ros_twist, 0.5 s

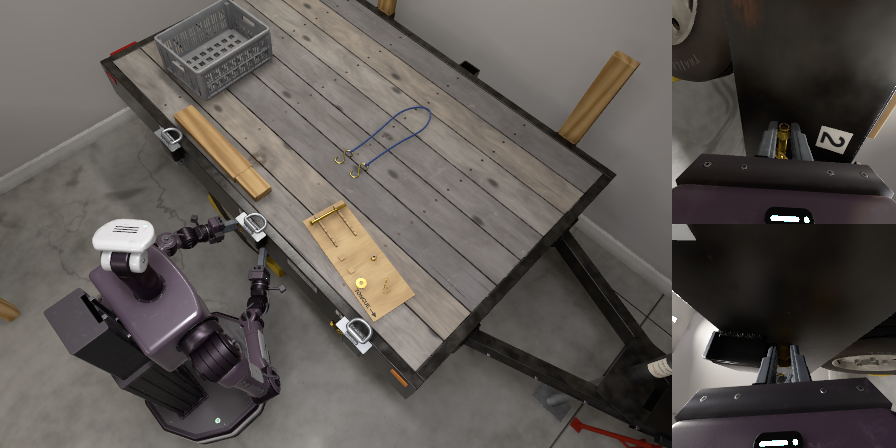R 438 109 634, 70 71 12, 18 -1 -98, 18. L 441 273 636, 92 -19 -33, 34 -1 94, 18. Base. Camera 80 -594 2246, 36 33 -88, 73 -68 4

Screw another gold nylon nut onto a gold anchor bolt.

right_twist: {linear: {x: -0.001, y: 0.000, z: 0.006}, angular: {x: 0.01, y: 1.00, z: 0.00}}
right_gripper: {position: 0.000}
left_twist: {linear: {x: 0.000, y: -0.002, z: -0.006}, angular: {x: -0.03, y: -1.41, z: 0.00}}
left_gripper: {position: 0.000}
cmd_vel: {linear: {x: 0.000, y: 0.000}, angular: {z: 0.000}}
